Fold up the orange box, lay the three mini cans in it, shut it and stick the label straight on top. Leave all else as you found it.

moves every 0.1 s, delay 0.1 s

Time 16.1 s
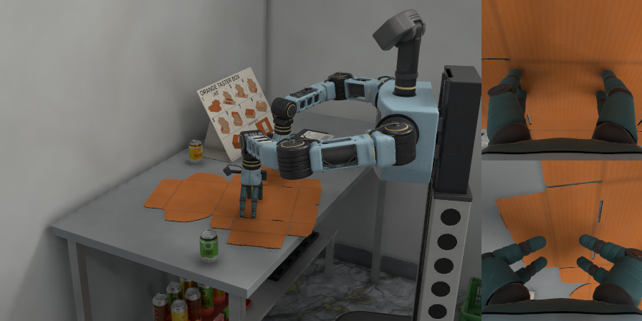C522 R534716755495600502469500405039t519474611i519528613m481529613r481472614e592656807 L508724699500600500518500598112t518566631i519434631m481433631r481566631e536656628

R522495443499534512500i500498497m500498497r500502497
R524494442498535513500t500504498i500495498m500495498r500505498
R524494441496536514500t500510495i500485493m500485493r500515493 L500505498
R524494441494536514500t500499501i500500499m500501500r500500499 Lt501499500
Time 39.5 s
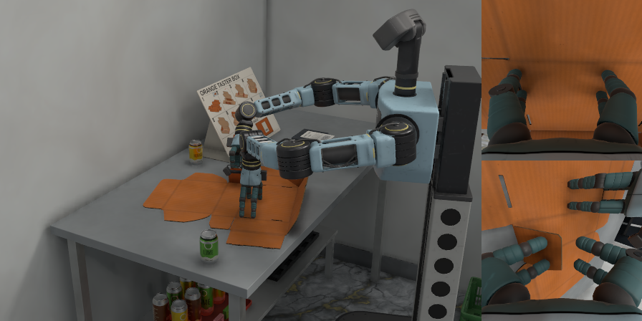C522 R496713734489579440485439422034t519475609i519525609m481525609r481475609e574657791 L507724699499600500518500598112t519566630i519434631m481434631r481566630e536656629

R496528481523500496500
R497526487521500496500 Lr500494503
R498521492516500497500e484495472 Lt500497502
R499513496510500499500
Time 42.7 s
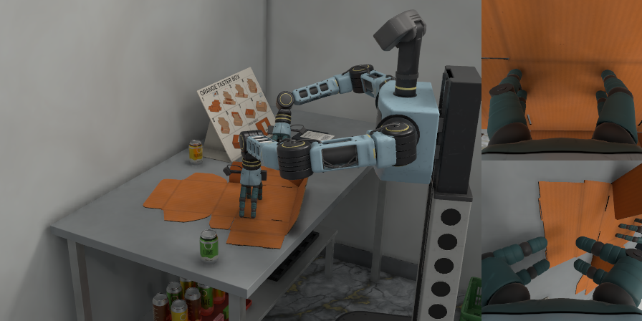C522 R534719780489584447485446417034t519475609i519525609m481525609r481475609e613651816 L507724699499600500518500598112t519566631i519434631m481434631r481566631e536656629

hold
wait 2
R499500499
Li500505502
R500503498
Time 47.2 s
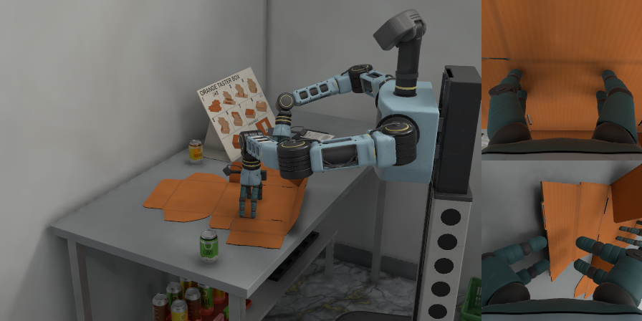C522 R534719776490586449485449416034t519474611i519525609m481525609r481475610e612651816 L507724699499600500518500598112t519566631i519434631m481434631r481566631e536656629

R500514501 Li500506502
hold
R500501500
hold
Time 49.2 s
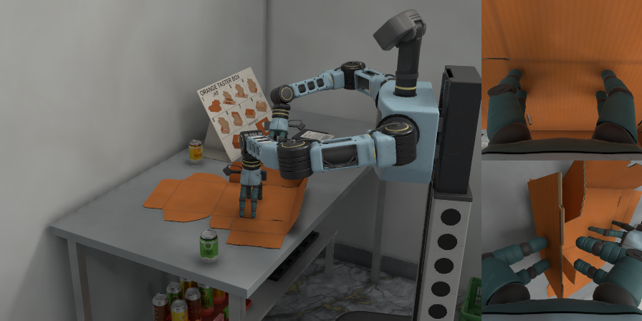C522 R529703751490587451484450415034t519475610i519525609m481525609r481475610e603648813 L507724699499600500518500598112t519566631i519434631m481434631r481566631e536656629

R488489439 Lt499498501
R490497451
R494501470
hold
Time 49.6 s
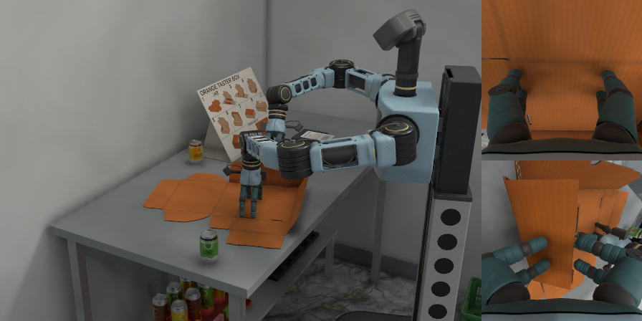C522 R526698732491587452484451414034t519475610i519525609m481525609r481475609e591645807 L507724699500600500518500598112t518566631i519434631m481434631r481566631e536656629

Lt500498501
hold
hold
R502500512498500500500t500489509i500512510m500512510r500488510 Lt500487500i500513500m500514500r500486500
R504499524495500501500t500476521i500520521m500520521r500480521 Li500512500m500513500r500487500
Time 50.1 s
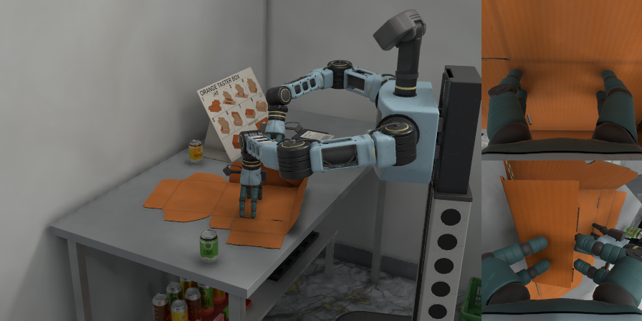C522 R526699731491587451484450415034t519475609i519525609m481525609r481475609e589645806 L507724699499600500518500598112t518566631i519434631m481434631r481566631e536656629

R507499535492500502500t499460520i500534520m500534520r500466520e533506517 Li500513500m500512500r500487500
R508499539489500503500i500531512m500531512r500469512e536506517 Lt500484502i500516502m500509502r500484502
R508500542487500503500t500485503r500477504 Lt500483502i500518502m500503502r500483502
R508499544486500503500t501496499i500510500m500511500r500485499 L501508497t500483501i500518502r500483501
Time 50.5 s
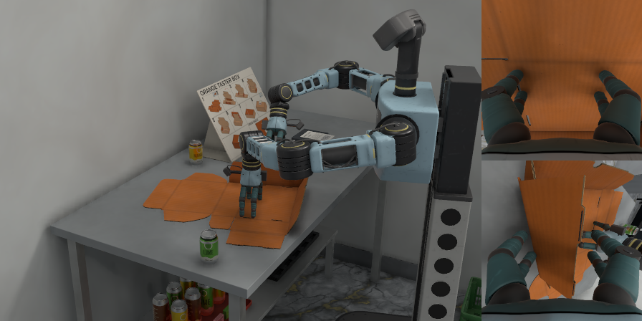C522 R528698740489583445485444419102t518437632i519556631m481556631r481444631e598646811 L507725699499600501518499598107t518561629i519438629m481436629r481561629e536656629

R509498548486500502500m500504500r500494500 L501504497t500484497i500505502r500483498
R510496550488500502500r500499500 L501499497t500484491r500483493
R508490540491500502500r500503501 L501494498t500479484r500480487
R506482524494500501500 L501489498t500485485r500482484
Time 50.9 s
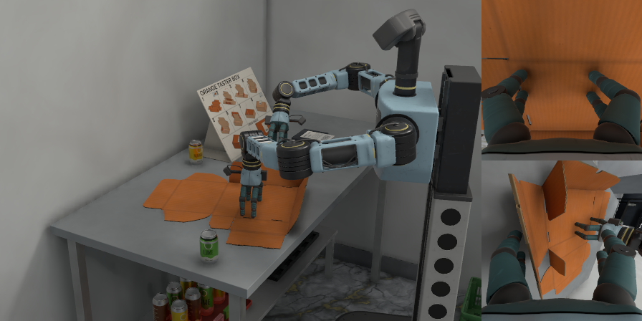C522 R530697756487572432487431429112t519434631i519566631m481566631r481431631e610649815 L507724699499600500519500598084t518543626i519443630m481436630r481545628e536656629

R502469500499500500500 L501486498t500489489r500487487
R498457482504500499500 L501487498t500497496r500492491
R494447469508500498500e480482495 L501488499t500498497r500497496
R492442464511500498500e471476492 L500489499r500498497
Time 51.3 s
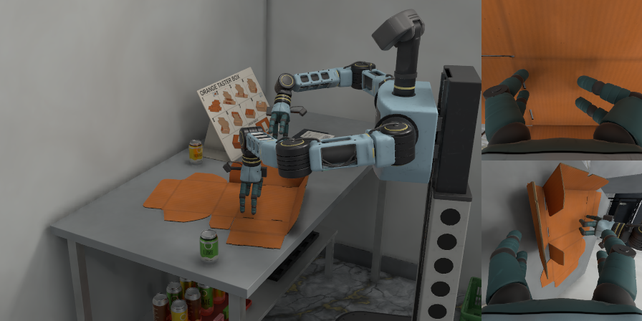C522 R531689760486570430487428432112t519433631i519566631m481566631r481434631e613648816 L507721699500600500518500598067t519527611i519444631m481438631r481527612e536654628

R492445462513500497500 L495490492503500499500t500492497i500523502m500524504r500490496
R492453462515500497500 L490491484506500498500t500500499i500505500m500506500r500499499
R491469460518500497500 L485490476509500498500t500501500i500510495m500510499
R490487457520500497500 L483490472511500497500t500503501i500508487m500505498r500504501
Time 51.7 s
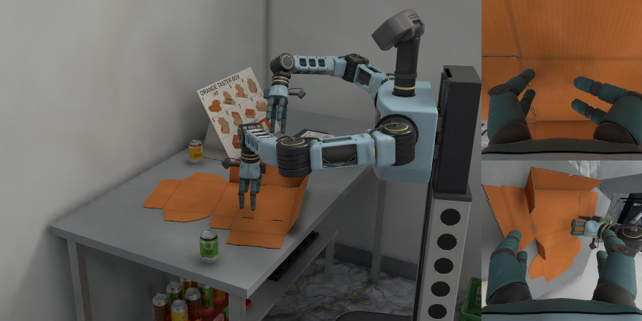C522 R528671749489579440485439422112t519433631i519566631m481566631r481434631e603640813 L506717697501600503518497598051t519522609i519455632m481450633r481521608e536653625

R490509459520500496500 L481489470512500497500i500514484m500509496
R491527463520500496500 L480489469513500497500i500515484m500511489
R491544467520500496500e459490468 L479490469514500497500i500511488m500515484
R492556467521500496500e458496464 L479492469514500497500i500508492m500515484
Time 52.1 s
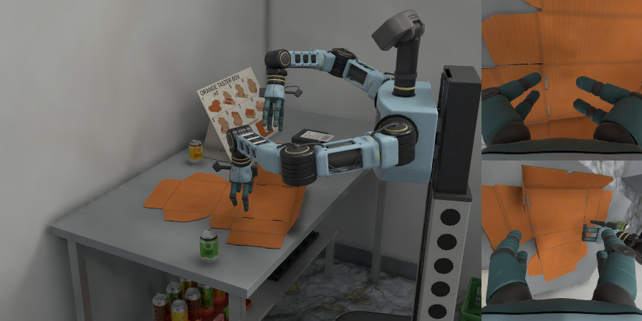C522 R525671736493591460483460410112t519433631i519566631m481566631r481434631e589633804 L500714688504599516518484597042t519525609i519467617m481458628r481525609e538654614

R491564466522500496500e455500457 L479496469515499497500i500503497m500511487
R490568465522500496500e454509451 L479500469515500498500t500498499i500502499m500506495r500498499
R490572467520500497500e457514448 L480505470515500498500t500492496i500512495m500510499r500488494
R492574472517500498500e464522451 L482508472515500498500t500501500i500501499m500502497r500500501
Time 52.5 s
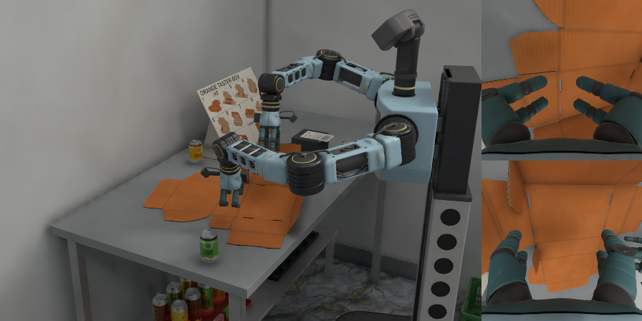C522 R522691725498599484481484403112t519433631i519566631m481566631r481434631e574633791 L493712678507594532517467593034t519525609i519474611m481473612r481525609e542656604

R496567483511500499500e476523465 L483509474514500498500t500503501r500503502
R499557493506500500500 L485511477513500498500i500495501
R501544500 L488511482510500499500m500499499
R502534502 L492512488508499499500
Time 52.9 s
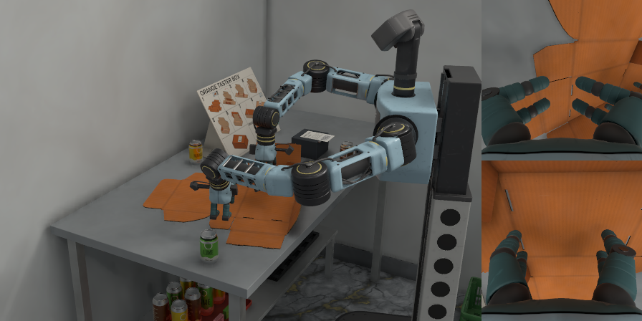C522 R519713718500600500481500402112t519433631i519566631m481566631r481434631e565639777 L487715669509587548516451586032t519525609i519476609m481475610r481523609e545660600

R502527502 L496513493r500501500
R501521501 L499513498
R501516501 L501513500
R501512501 L502512501
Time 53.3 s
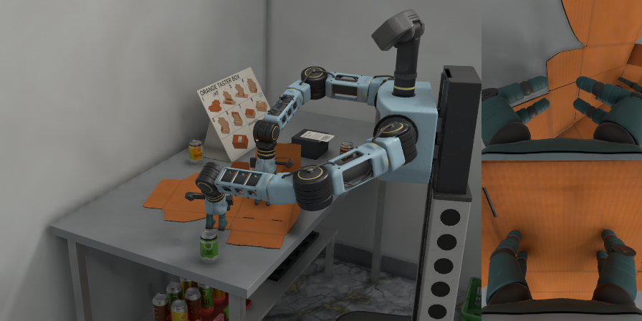C522 R520724718500600500481500402112t519433631i519566631m481566631r481434631e564645776 L484719666510584554515445582033t519525609i519475609m481475610r481525610e546663599

Rt500501500 L501509501
Rr500501500
Rt499502501
Rr500502500
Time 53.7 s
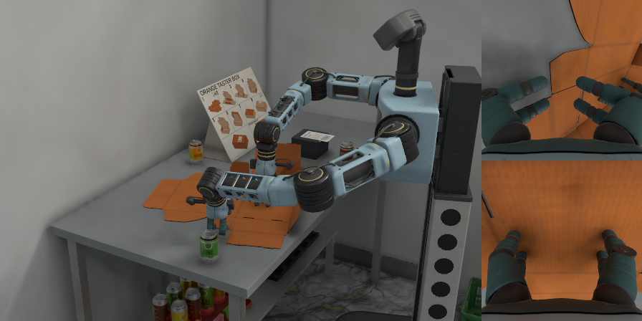C522 R519724718499600500481500402112t519433630i519566631m481566631r481433631e564645776 L485722666510584554515445582033t519525609i519475609m481475610r481525610e546664600

Rr500502501
Rt500503502
hold
Rr500503501
Rt499504501i500499501m500499501 L499500502
Rr500503501
hold
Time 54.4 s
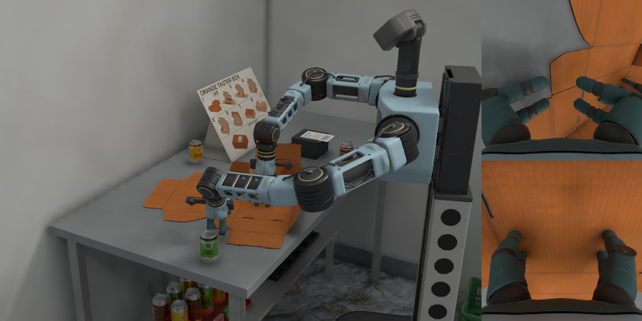C522 R519724718499600500481500402112t519433631i519567631m481567631r481433631e564645776 L485722666510584554515445582033t519525609i519475609m481475610r481525610e546664600

hold
Rm500498501
Rt500504502r500503502
hold
Ri500498501 L500504501
Rm500498500 L500510502
Rm500497500 L500512504
L501510507
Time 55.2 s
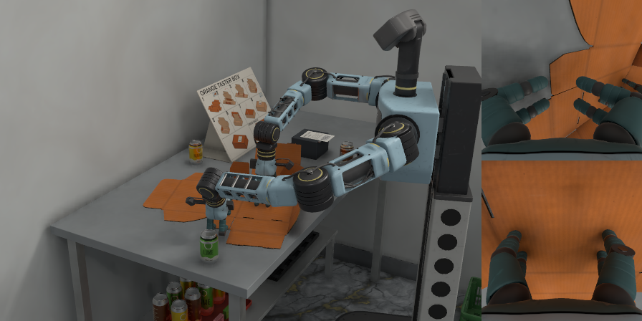C522 R519724718499600500481500402112t519433631i519567631m481567631r481433631e564645776 L485723666510584554515445582033t519525609i519475609m481475610r481525610e545664601

Rt499505501r500504501 L502506511
Ri500498501m500498501 L502503513
L502501512
Rt500505502m500497502
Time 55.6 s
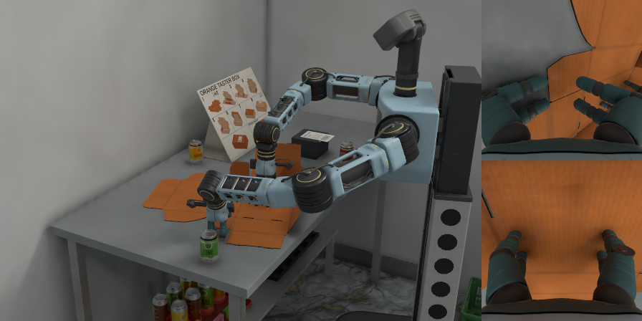C522 R519724718499600500481500402112t518434631i519567631m481566630r481433631e564645776 L485726669510584554515445582033t519525609i519475609m481475609r481525610e545666603

Ri500497501
Rr500504502
hold
Rr500505502
L501500504
Rt499506503 L501499507
L501496509
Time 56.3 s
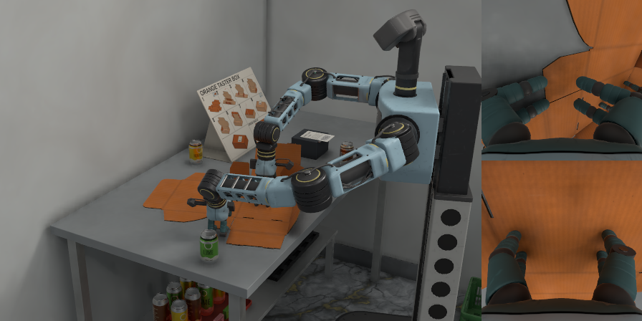C522 R519724718499600500481500402112t519433630i519566631m481566631r481433631e564645776 L485726670510584554515446583034t519525609i519475609m481475610r481525610e545666603

Rr500506502 L501491510
L501486509
L502480510m500502499
Rt500507502 L503477513499500500500m500503498
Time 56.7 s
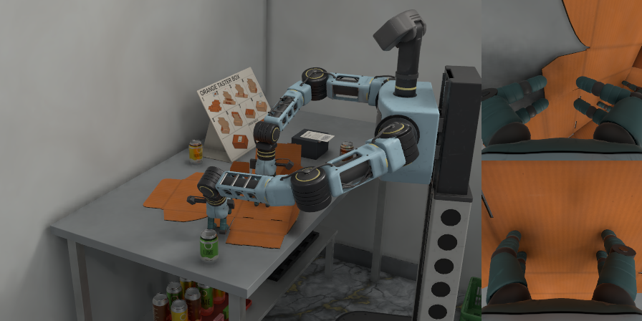C522 R519724718499600500481500402112t519433631i519566631m481566631r481433631e564645776 L485723671510584553516446583035t519525609i519474610m481473611r481525610e544665603

L504475517498500500500
Rt500508502 L504475521496500500500i500501499
Rt499508503r500507503 L505478525496500500500
L505482525496500501500
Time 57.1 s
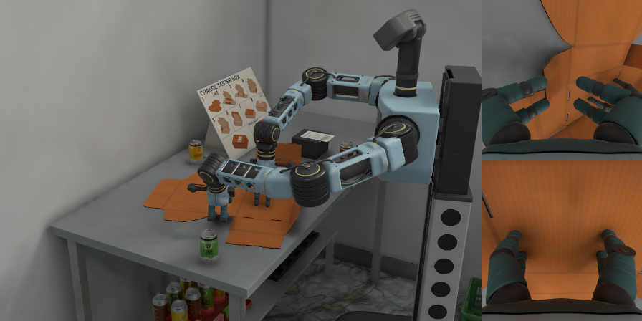C522 R519724718499600500481500402112t519433631i519566631m481566631r481433631e564645776 L486715674510586551516448584034t519525609i519475609m481475609r481525610e543661604

L504490519i500500501
L501499509i500499502
Ri500497502 L499509497502499499500
L497517488504500499500i500498503m500499503
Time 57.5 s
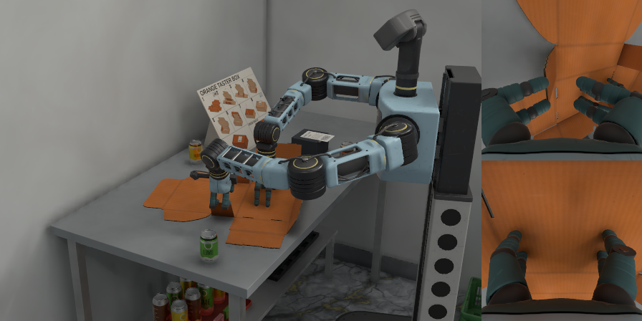C522 R520724718499600500481500402112t518434631i519566631m481567631r481434631e564645776 L487710679509588547517452586032t519525609i519477608m481477607r481525610e541658606

L497522485505500498500
Rr500507502 L497524487505500499500i500497503m500498503
L498520493504500499500i500497503m500498503
Ri500497501 L499516496
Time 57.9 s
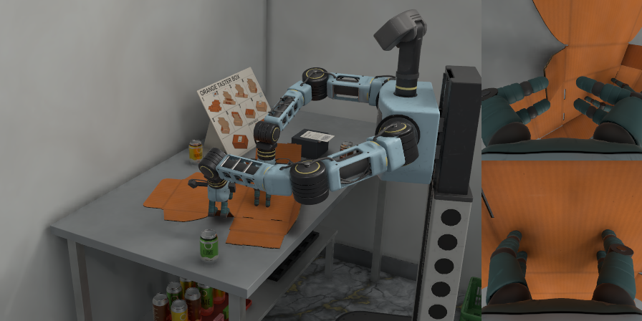C522 R520724718499600500481500402112t518434631i519566631m481566631r481434631e564645776 L486714674509586551516448584033t519525609i519476609m481476608r481525610e543661604

Rt500508503 L499508496500500500500i500498503m500499503
L499505493499500500500
Rm500496502 L499514492497500500500
L498524492496500501500i500501499m500501500e499503503
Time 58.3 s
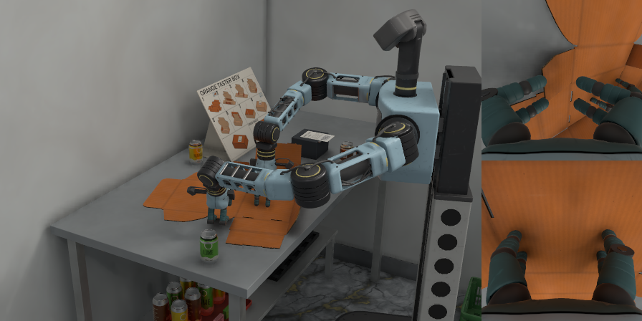C522 R519724718499600500481500402112t519434631i519567631m481566631r481434631e564645776 L485718672510585552516448584035t519525609i519473611m481474611r481525610e544662603

Ri500496501 L499524495i500501498m500501498
hold
Rr500507503 L500505500499499500500i500501499
Rm500495501
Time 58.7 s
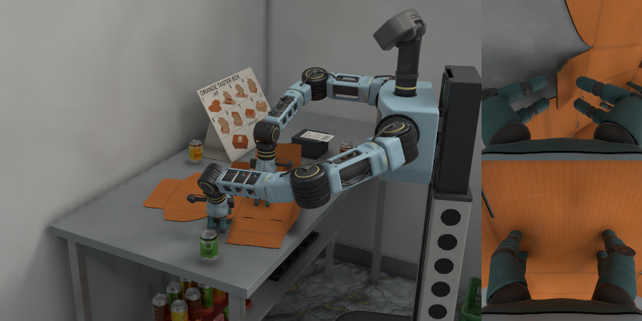C522 R519724719499600500481500402112t519434631i519567631m481567631r481434631e564645776 L485724670509587549516451585035t519525609i519474610m481475610r481525610e544663604

hold
hold
Ri500496502 L499502508498501500500
Rt499508502 L499503515
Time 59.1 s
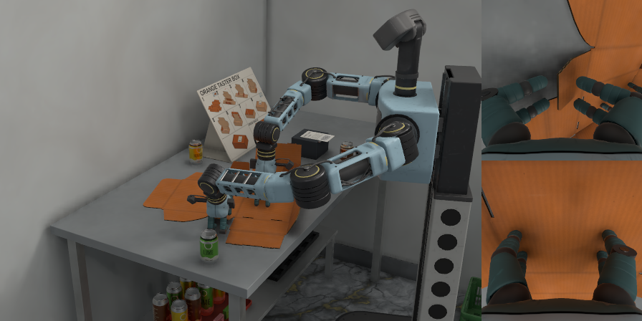C522 R519724718499600501481500402112t519434631i519566631m481566631r481434631e564645776 L485725670509587548516451586034t519525609i519475610m481475610r481525610e544663604

L500503520
Rm500495502 L502501519500501500500
Ri500495502 L503494515503500500500
L502487510505500499500
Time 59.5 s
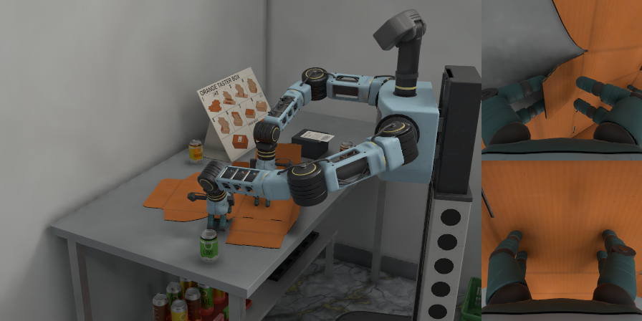C522 R519724718499600500481500402112t518434631i519567631m481566630r481434631e564645776 L485725675510588547517452586034t519525609i519475610m481475610r481525610e542664607

L502481509507500499500
L502478510508500498500
Rt500507503m500495503 L503476514509500498500
L503475518511500498500
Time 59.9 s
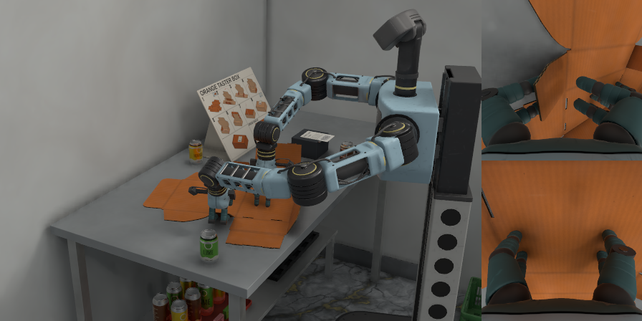C522 R519724718499600500481500402112t518434631i519567631m481566631r481434631e564645776 L486720679510585552516447583034t519525609i519475610m481475610r481525610e542663607

Ri500494502 L505477525512500498500
Rr500507502 L507483532511500497500
L508492538506500498500i500500499
L508501541500500500500
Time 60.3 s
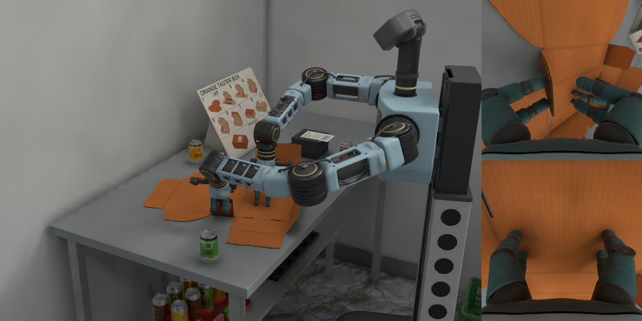C522 R519724718499600500481500402112t519434631i519566631m481566632r481434631e564645776 L487712686512577563515436576034t519525609i519475610m481475610r481525610e542663607

L508512540491500502500i500501499
Rm500494502 L507521537484500504500
L506527530479500504500
L504528523477500505500
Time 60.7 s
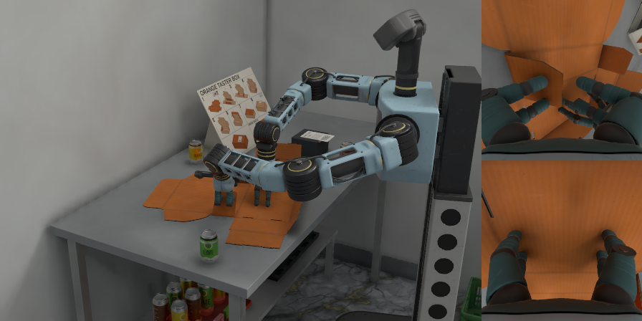C522 R519724718499600500481500402112t519434631i519566631m481566632r481434631e564645776 L490715699512581558516441579034t519525609i519475609m481475610r481525610e539663616

Rm500494502 L503527515478500505500m500501500
Rm500494502 L502524509481500505500
Rm500494501 L501516505487500504500
Rt499508503i500495503 L500509502
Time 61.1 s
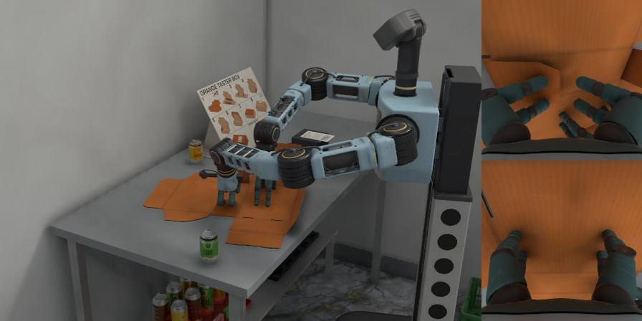C522 R519724718499600500481500402112t519434631i519566631m481566631r481434631e564645776 L491724705508593536518463591034t519525609i519475609m481475609r481525610e537661629

Rr500507503 Li500499501
Lm500499501
hold
Ri500494502m500495502 Li500498502m500498502
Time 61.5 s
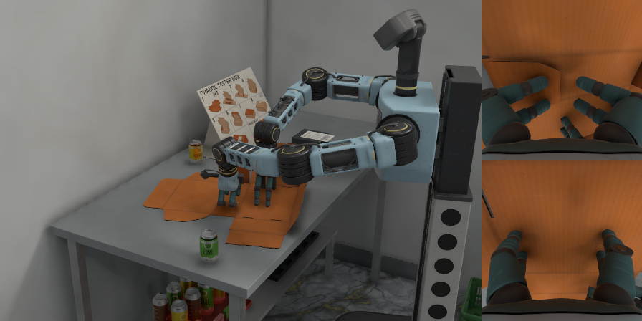C522 R520724718499600500481500402112t518434631i519566632m481566631r481434631e564645776 L491725705505595530519470594033t519525609i519476608m481476608r481525610e536660631

Rr500508503 L500496500503500499500t500495500i500505501m500504501r500496499
L499483498506500498500
L498474491507500498500t500495500m500505501r500496500
Ri500494502 L495472480503500499500t500495500i500505500m500505500r500495500
Rm500495503 L494479472496500500500t500495500i500505500m500505500r500495500
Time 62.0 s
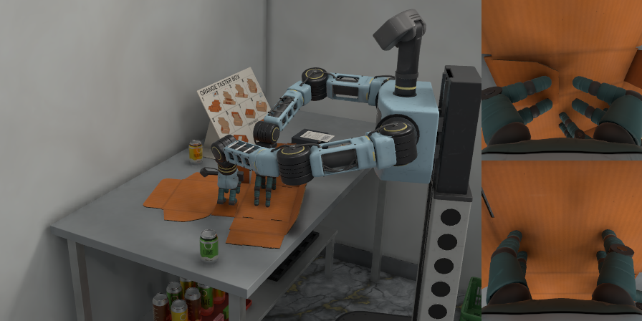C522 R519724718500600500481500402112t518434631i519567631m481566631r481434631e564645776 L491721705506594534518466592024t519520609i519480609m481480609r481522609e536659629

L493488469490500500500t500495500i500505500m500505500r500495500
Rt500507502 L493495471486501500500t500495500i500505500m500505500r500495500
L494499474484501498500t500495500i500505500m500505500r500495500
Ri500494502 L495501477484501497500t500495500i500505500m500505500r500495500
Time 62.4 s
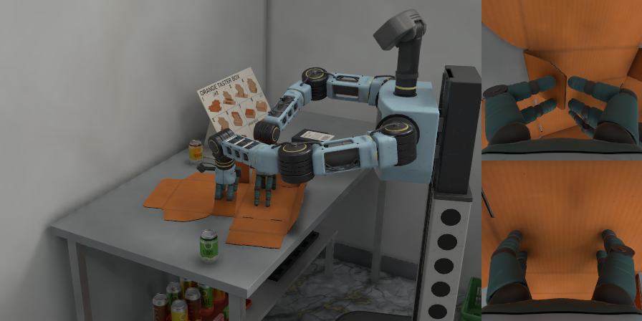C522 R520724718499600500481500402112t518434631i519566631m481566631r481434631e564645776 L489716695506596527518473594012t519514609i519486609m481486609r481516609e536656624

L495503479484501496500t500495500i500505500m500505500r500495500
Rr500507502 L496505482484501496500t500495500i500505500m500505500r500495500
L497507485484501496500t500495500i500505500m500505500r500495500
L498508489487501497500t500501500i500499500m500501500r500495500
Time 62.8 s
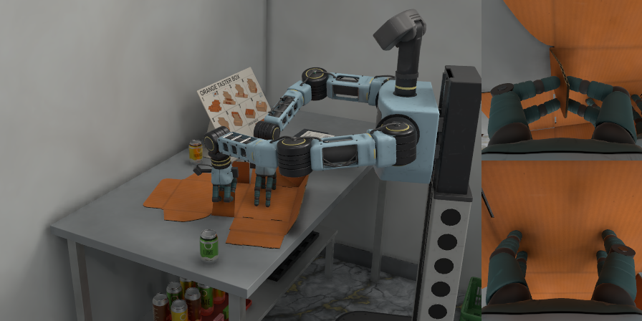C522 R519724718499600500481500402112t519434631i519566631m481566631r481434631e564645776 L488716687510599509519489598001t519508609i519491609m481491609r481510609e535653629

Rm500495501 L499508494t500499499i500501500m500501499r500499499
L500507497496500499500t500496497i500505497m500505496r500496496
Ri500493502 Lt500493495i500509494m500509494r500493494
Rm500494502 Lt500493495i500510493m500510493r500492494
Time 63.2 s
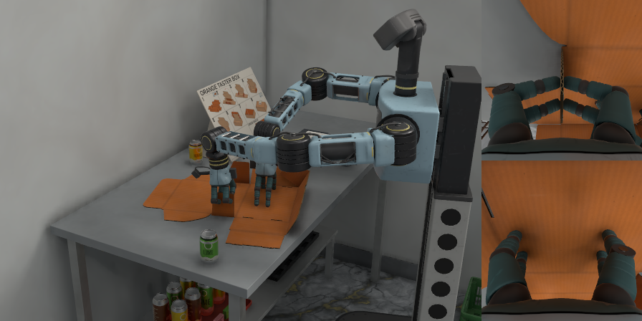C522 R519724718499600500481500402112t519434631i519567631m481566631r481434631e564645776 L487718684513599498519500598000t519508609i519492609m481493608r481508608e535653634

Lm500509494
hold
Li500508494
Rt499507503
L502501500501500504500
L504500499502500510500
Ri500493503 L507498498504500519500e501489458
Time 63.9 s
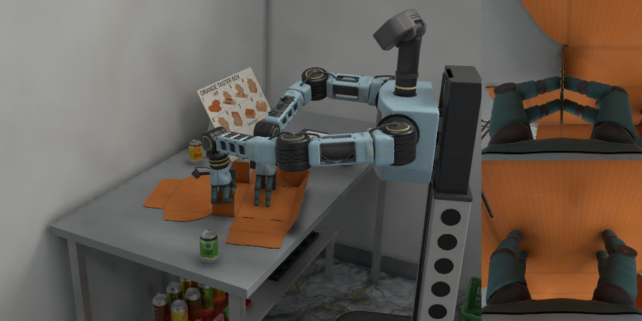C522 R519724718499600500481500402112t519434631i519566631m481566631r481434631e564645776 L487718684513599497520500598000t519507608i519494608m481494608r481507608e535653634

L511497497506500526500
L516497496507500533500
L519498496509500537500
L522500496510500540500
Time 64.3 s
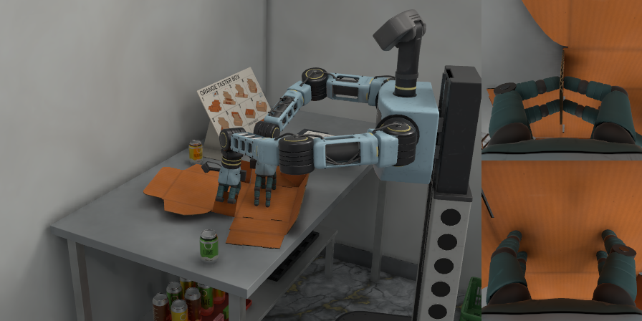C522 R519724718499600500481500402112t518434631i519566631m481566631r481434631e564645776 L489716684486599501519502598000t519507609i519493608m481494607r481507607e536649619

L523502497510500540500i500509492r500494497
L523505497509501538500
Rr500508503 L521508498509501534500
Rt500508502 L518511499507501525500
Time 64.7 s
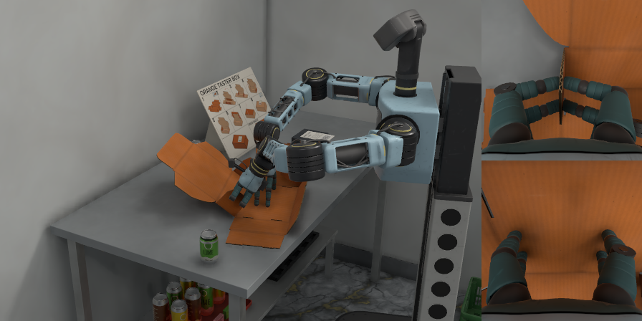C522 R520724718499600500481500402112t518434631i519566631m481566631r481434631e564645776 L495715682444582509519502598000t519507608i519494608m481494607r481507607e541649606

L515515499505500516500
Rm500495503 L512517499
L511520498501500503500
Rt500507503 L508522498i500508495r500492493
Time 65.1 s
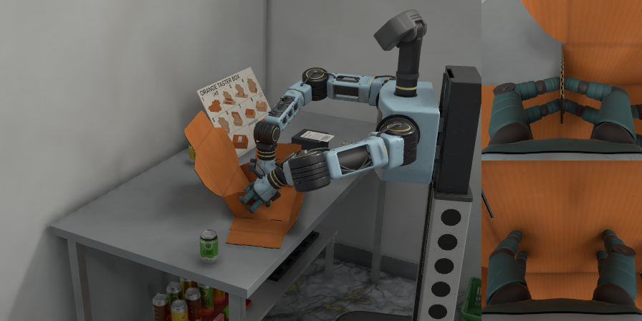C522 R520724718499600500481500402112t518434631i519566631m481566631r481434631e564646776 L500717682426566514519500598000t519506607i519494606m481493608r481507608e542654603

Rr500507503 L506524497
Ri500492503m500494502 L504524498e499507505
L501523498t500495499i500507499m500509492e497501507
L499522498e496498509
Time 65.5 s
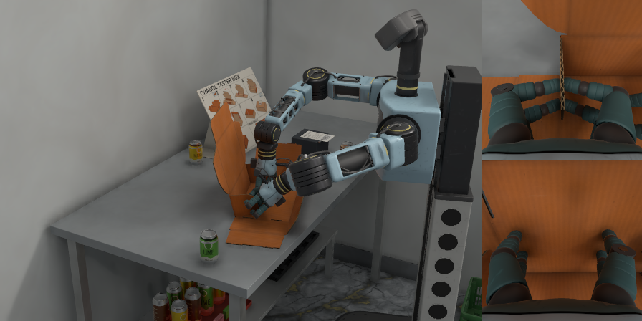C522 R520724718498600500481500402112t518434631i519566631m481566632r481434631e564646776 L503720682424564515520500598000t519506605i519494603m481493609r481508609e542656603

Rm500495501 L496520499e495494509
L495517499
hold
Rr500507502
